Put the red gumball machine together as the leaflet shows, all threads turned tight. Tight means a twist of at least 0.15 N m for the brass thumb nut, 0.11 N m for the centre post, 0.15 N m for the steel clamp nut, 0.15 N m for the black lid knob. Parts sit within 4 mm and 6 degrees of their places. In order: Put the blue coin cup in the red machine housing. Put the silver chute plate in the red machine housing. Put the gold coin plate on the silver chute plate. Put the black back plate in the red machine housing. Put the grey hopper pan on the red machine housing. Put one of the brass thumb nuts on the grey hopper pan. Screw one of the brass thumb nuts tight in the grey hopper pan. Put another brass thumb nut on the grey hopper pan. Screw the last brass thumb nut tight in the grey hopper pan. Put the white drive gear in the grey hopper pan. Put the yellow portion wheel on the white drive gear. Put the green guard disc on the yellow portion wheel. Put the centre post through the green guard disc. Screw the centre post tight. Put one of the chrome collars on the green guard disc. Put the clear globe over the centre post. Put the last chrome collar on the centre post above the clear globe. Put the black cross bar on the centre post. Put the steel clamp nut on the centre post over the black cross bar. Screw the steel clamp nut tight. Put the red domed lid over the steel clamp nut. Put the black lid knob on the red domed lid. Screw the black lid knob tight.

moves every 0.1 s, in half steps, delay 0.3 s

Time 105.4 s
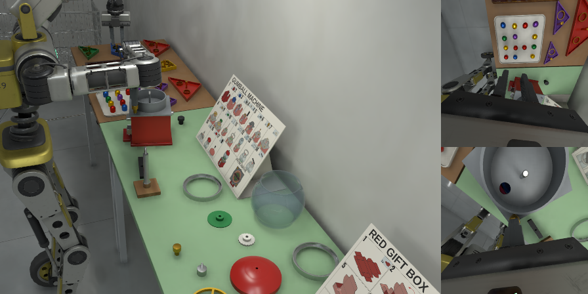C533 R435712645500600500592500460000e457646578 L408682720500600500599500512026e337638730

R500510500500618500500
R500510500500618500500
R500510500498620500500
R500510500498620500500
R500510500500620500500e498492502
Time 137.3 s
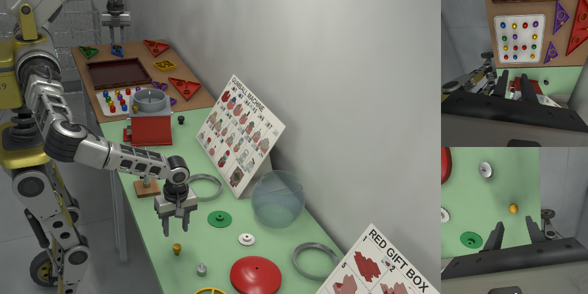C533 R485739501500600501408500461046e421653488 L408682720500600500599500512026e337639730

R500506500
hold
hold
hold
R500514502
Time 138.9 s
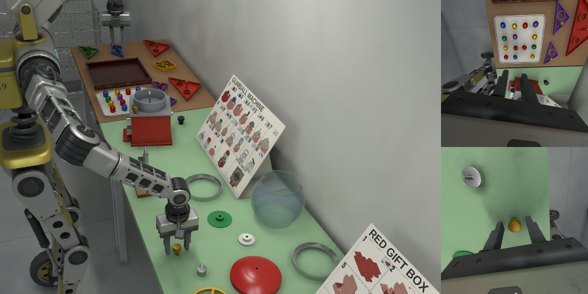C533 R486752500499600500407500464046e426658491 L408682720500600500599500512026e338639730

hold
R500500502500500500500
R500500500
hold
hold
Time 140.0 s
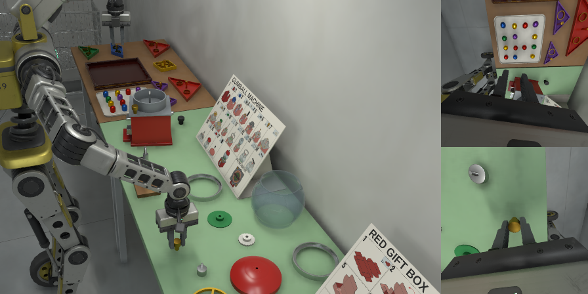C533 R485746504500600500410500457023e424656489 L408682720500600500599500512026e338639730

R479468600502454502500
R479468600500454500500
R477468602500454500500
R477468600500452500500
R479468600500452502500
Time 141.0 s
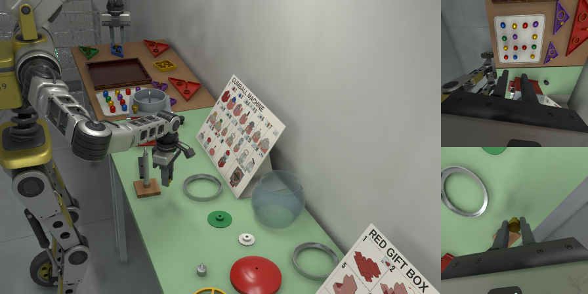C533 R473728558500600500476500403023e436657498 L408682720500600500599500512026e338639730

R477468600500454500500e552502567
R479468600500454502500
R479470600500452502500
R479468600502454500500
R477468600502454500500
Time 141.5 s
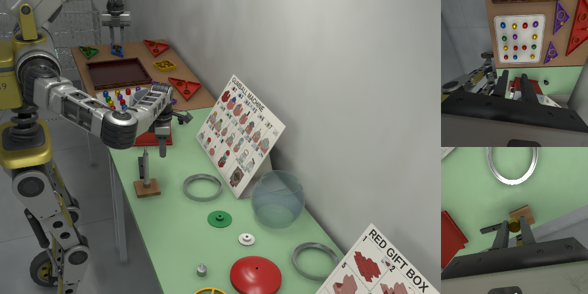C533 R467720586500600499520499402023e451658516 L408682720500600500599500512026e338639730

R479468598500454500500
R479468600500454500500
R479468600502454500500
R477468600502454500500
R479466600500454500500
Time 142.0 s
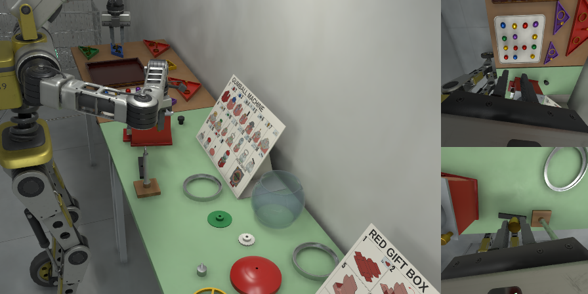C533 R461711614500600499561500421023e460657542 L408682720500600500599500512026e338639730

R479468600500452500500
R479468600502452500500
R477468600502454500500
R477470598500454500500
R479480598500454500500
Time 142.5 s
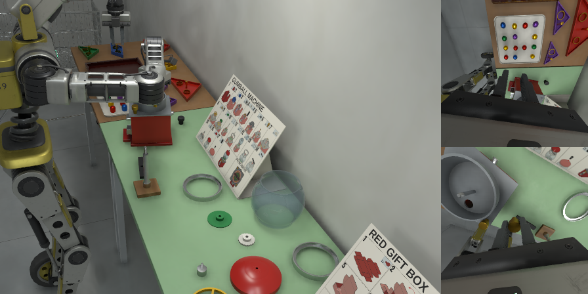C533 R454702641500600499589500455023e459652570 L408682720500600500599500512026e338639730

R480488596502454500500
R482502585502460500500
R485514570502468498500
R492520551502476498500
R494520534502484500500
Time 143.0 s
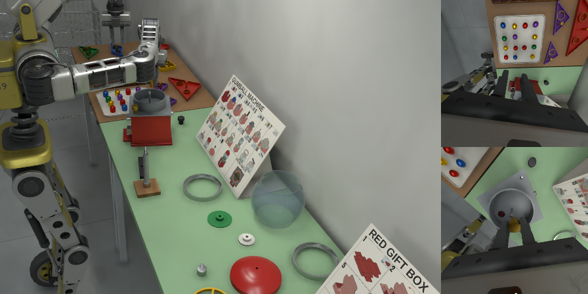C533 R448698667499600499600501496023e448648596 L408682720500600500599500512026e338639730

R497514517502492500500
hold
hold
hold
B505500500
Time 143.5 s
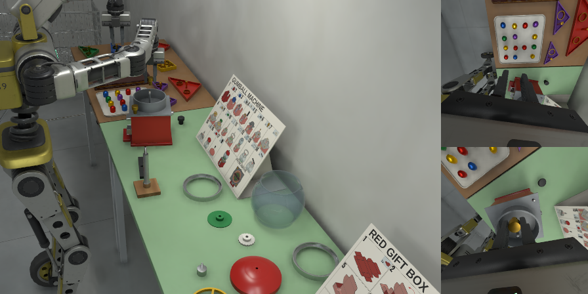C533 R446701676500600500600500510023e442650604 L408682720500600500599500512026e338639730

B517500500
B530500500
B537500500
B532500500
B517500500
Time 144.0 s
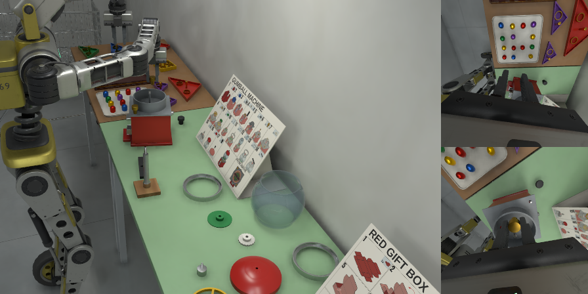C533 R452701678501600500600499509023e448650606 L414682723500600500599500512026e344639733

hold
hold
R498498500
hold
hold
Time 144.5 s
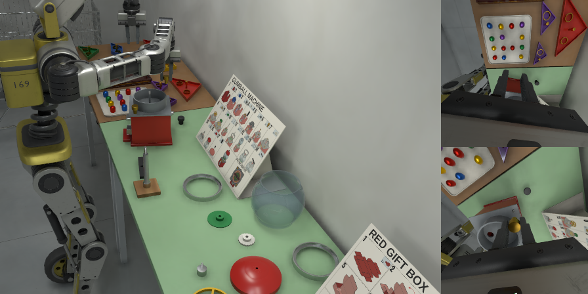C533 R460701681500600500600500509023e456650609 L422682726500600500599500512026e352639736

hold
hold
hold
R500512500
R500524500
R500530500
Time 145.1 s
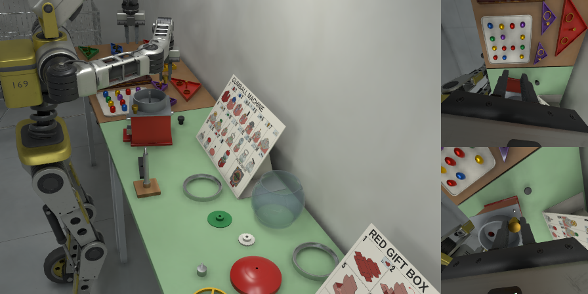C533 R461701681500600500600500509023e456650609 L422682726500600500599500512026e352639736

R500528500
R498522500
R498514500
R500508500
R500504500
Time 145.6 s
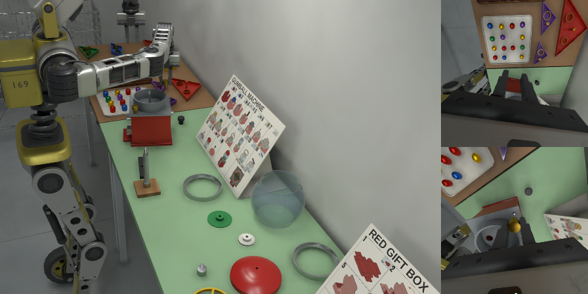C533 R461708681500600500600500509023e456653609 L422682726500600500599500512026e352639736

hold
hold
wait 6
R498500498
hold
R500500500
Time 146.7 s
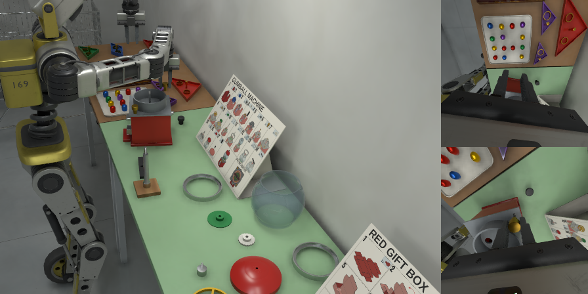C533 R460709681500600500600500509023e456654609 L422682726500600500599500512026e352639736

hold
hold
R502502500
R502504502
R502508502
R500510500
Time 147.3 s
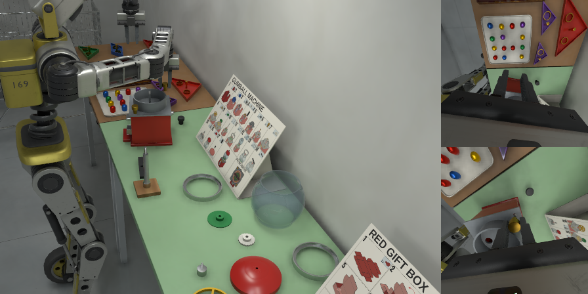C533 R460709681500600500600500509023e456654609 L422682726500600500599500512026e352639736

R500510500
R502508500
R500508500
R500508500
R500508500
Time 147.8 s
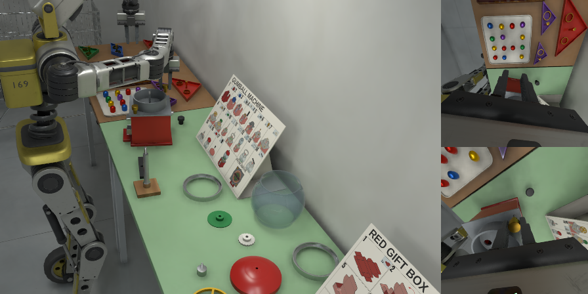C533 R461712681500600500600500509023e456655610 L422682726500600500599500512026e352639736

R500508500
R500510500
R500510500
R500510500
R500508500
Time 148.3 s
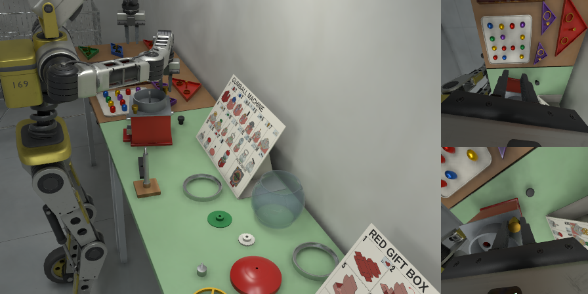C533 R461714681500600500600500509023e456657610 L422682726500600500599500512026e352639736

hold
hold
R500502500502538500500
R500502500502578500500
R500502500500592500500
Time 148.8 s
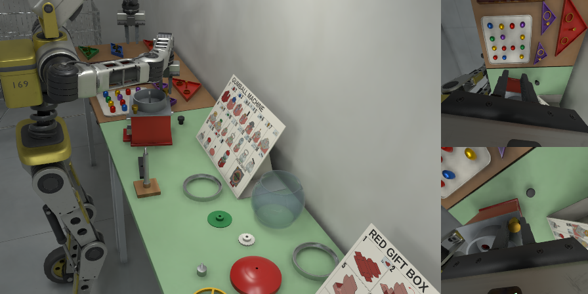C533 R461716681500600500600500509023e455657610 L422682726500600500599500512026e352639736

R500502500500592500500
R500502500500592500500
R500502500500592500500
R500502500500592498500
R500502500500586500500
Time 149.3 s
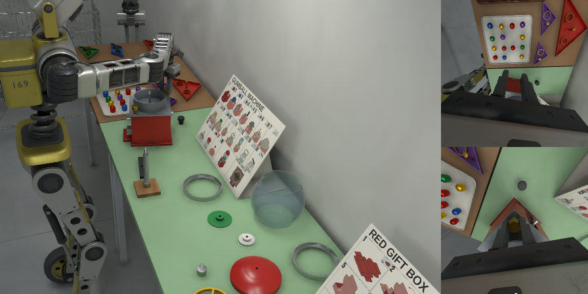C533 R461716681500600500581500441023e455658610 L422682726500600500599500512026e352639736

R500502500500554500500
hold
hold
hold
R500502500500500500510
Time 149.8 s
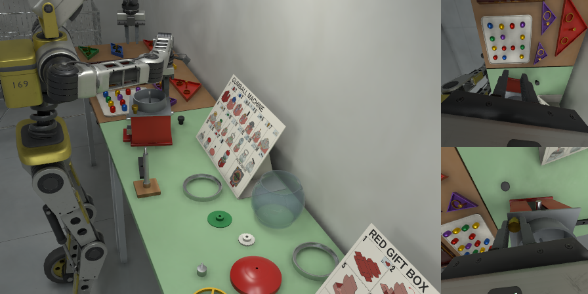C533 R461716682500600500526500404023e455658610 L422682726500600500599500512026e352639736

R500502500500500500508
hold
hold
R500494500
R500484500
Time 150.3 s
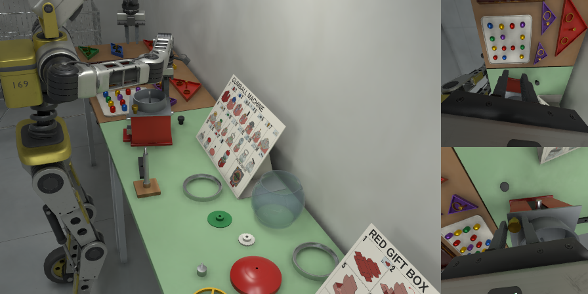C533 R461716682500600500526500403031e455658610 L422682726500600500599500512026e352639736

R500476500
R500474500
R502480500
hold
R500498500
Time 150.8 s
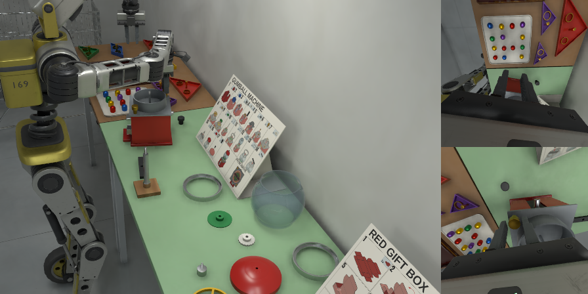C533 R461712682500600500526500404031e456656610 L422682726500600500599500512026e352639736

hold
hold
R500500500500454500469
R500502500500406500500
R500502500498390500500
R500500500498390500500
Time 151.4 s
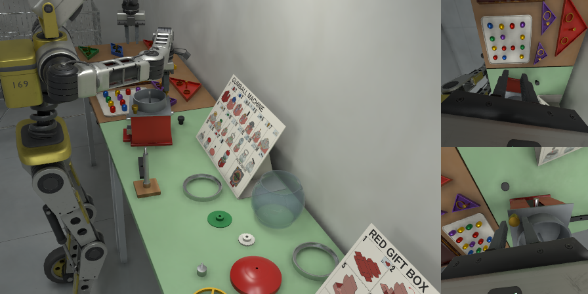C533 R461711681500600500539500408023e456655610 L422682726500600500599500512026e352639736

R500500500500390500500
R500500500500388500500
R500500500500388500500
R500500500500390500500
R500500500500390500500
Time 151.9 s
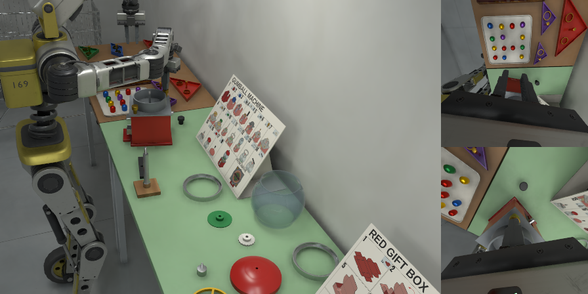C533 R461711681501600500599499488000e456654610 L422682726500600500599500512026e352639736

R500500500498390500500
R500500500498388500500
R500500500500388500500
R500500500500390500500
R500500500498390500500
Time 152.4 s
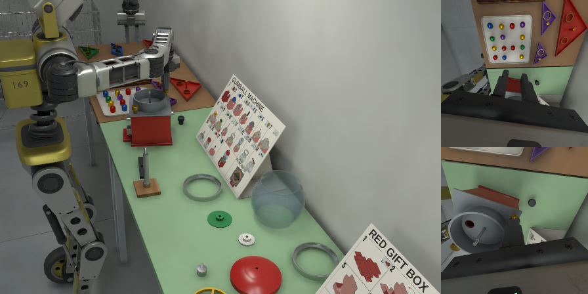C533 R461711681501600500560500580000e456654610 L422682726500600500599500512026e352639736

R500500500498388500500
R500500500498388500500
R500500500500390500500
R500500500500390502500
R500502500498390500500
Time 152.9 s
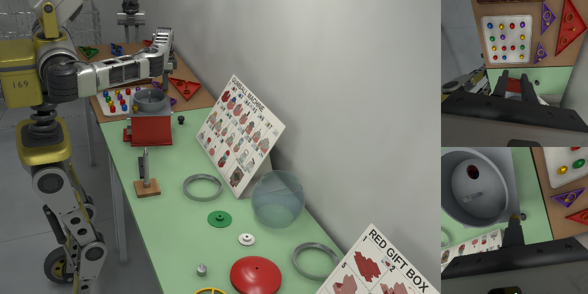C533 R461711681501600500460501592000e456653610 L422682726500600500599500512026e352639736

R500504500498396500500
R500506500500436500500
R500508500500486500500
R500508500500546500500
R500508500500594500500
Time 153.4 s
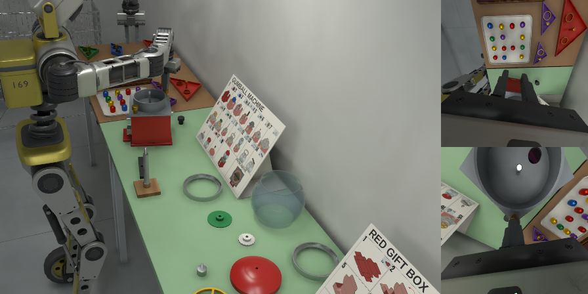C533 R461712681500600500403500526000e456653610 L422682726500600500599500512026e352639736

R500508500500616500500e500512498
R500508500500620500500
R500508500500620500500
R500508500500620500500
R500508500500620500500
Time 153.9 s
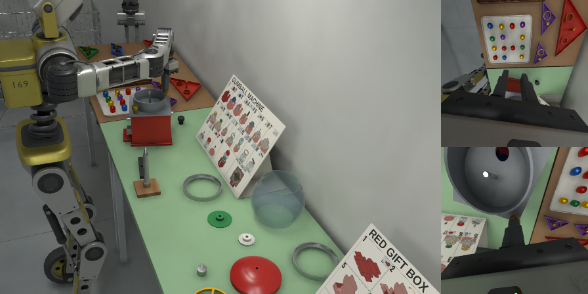C533 R461712682500600500450500586000e456654610 L422682726500600500599500512026e352639736

R500508500500620500500
R500508500500620500500
R500508498500622500500
R500508498500622498500
R500508498500620500500
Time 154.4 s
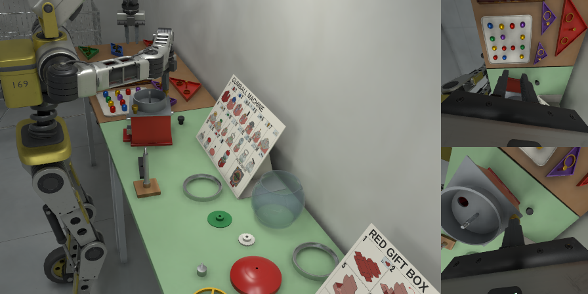C533 R461712682500600500555500584000e456654610 L422682726500600500599500512026e352639736

R500508500500620500500
R500508500500620500500
R500508500500620498500
R500508500500620500500
R500508498500620500500e500516498
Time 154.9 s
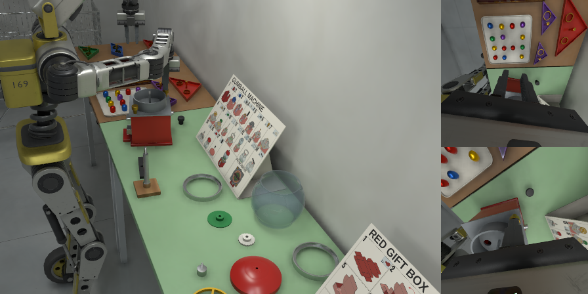C533 R461712682500600500599500488000e456655610 L422682726500600500599500512026e352639736

R500508498500620500500e500512500
R500508498500620500500e500508500
R500508500500622500500
R500508500500622500500
R500508500500620500500
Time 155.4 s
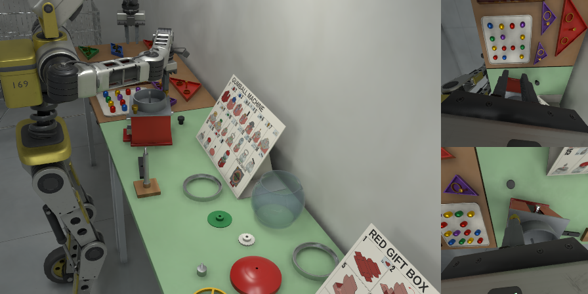C533 R461712682500600500533500406000e456656610 L422682726500600500599500512026e352639736

R500508500500620500500
R500508500500620500500
R500508498500620500500
R500508498500612500500
R500508498500572500500
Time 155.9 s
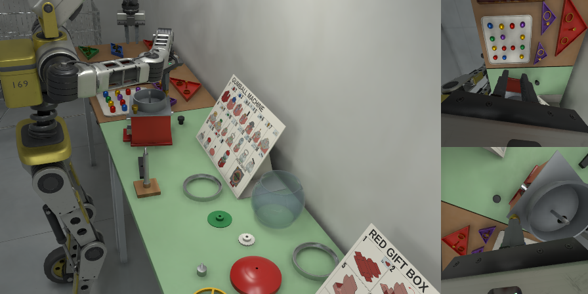C533 R461712682500600500430500429000e455657610 L422682726500600500599500512026e352639736

hold
R500508498498506500500
hold
hold
R500500498
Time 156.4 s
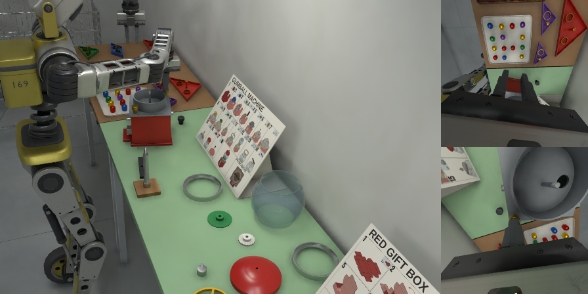C533 R461712682501600500403501474000e455658610 L422682726500600500599500512026e352639736

R500494498500494500500
R500494500500452500500
R500496500498408500500
R500500500498388500500
R500500500500382500500
R502500500500382500500
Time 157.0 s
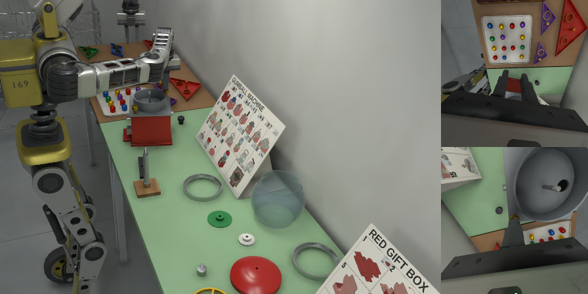C533 R461711681500600500413500451000e455657610 L422682726500600500599500512026e352639736

R500500500500382500500
R500500500500382500500
R500500500500384500500
R500500500498384500500
R500500500498382500500
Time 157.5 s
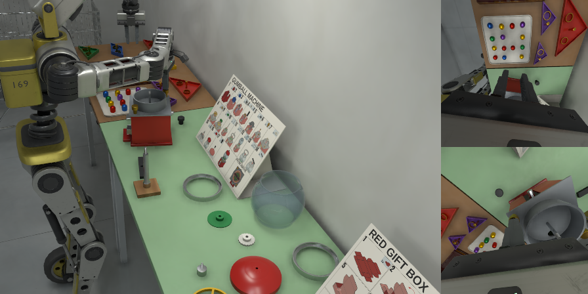C533 R461711681501600500505500400000e456655609 L422682726500600500599500512026e352639736

R500500502500382500500
R500500500500382500500
R500500500500382500500
R500500500500382500500
R500500500500382500500
